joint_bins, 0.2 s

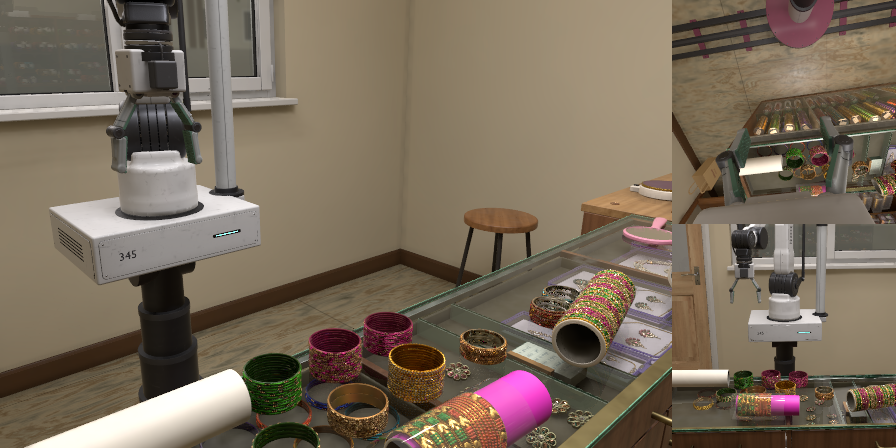R joints 22 -2 118 0 90 -23, 444 -170 1111, 0 -1 -100, -2 100 -1, 98. Torso joints 334. Camera 1201 -491 1252, -72 63 -28, 66 75 0

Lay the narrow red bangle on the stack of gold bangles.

110 140 134 129 128 144 180 128
